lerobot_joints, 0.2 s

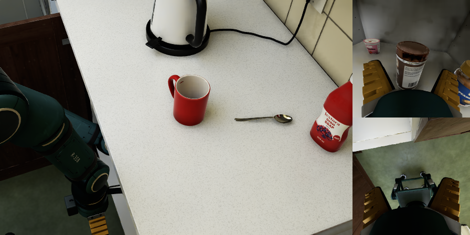R joints -32 56 -19 115 -9 18 29, 464 -25 231, 0 0 -100, 0 -100 0, 87. L joints 49 108 56 58 -59 -36 137, 765 258 99, 99 1 -12, 1 -100 0, 87. Torso joints 45. Camera 414 -500 1143, 29 59 -76, 93 -36 7
{"right_j1.pos": -32.3, "right_j2.pos": 56.3, "right_j3.pos": -19.4, "right_j4.pos": 114.6, "right_j5.pos": -8.9, "right_j6.pos": 18.0, "right_j7.pos": 28.9, "right_grip.pos": 100, "left_j1.pos": 48.8, "left_j2.pos": 108.4, "left_j3.pos": 55.5, "left_j4.pos": 57.6, "left_j5.pos": -58.9, "left_j6.pos": -35.6, "left_j7.pos": 136.9, "left_grip.pos": 100, "t1.pos": 44.7}

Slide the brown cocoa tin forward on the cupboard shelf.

{"right_j1.pos": -32.3, "right_j2.pos": 56.3, "right_j3.pos": -19.4, "right_j4.pos": 114.6, "right_j5.pos": -8.9, "right_j6.pos": 18.0, "right_j7.pos": 28.9, "right_grip.pos": 100, "left_j1.pos": 39.5, "left_j2.pos": 111.3, "left_j3.pos": 56.3, "left_j4.pos": 40.2, "left_j5.pos": -64.7, "left_j6.pos": -31.6, "left_j7.pos": 148.8, "left_grip.pos": 100, "t1.pos": 44.7}
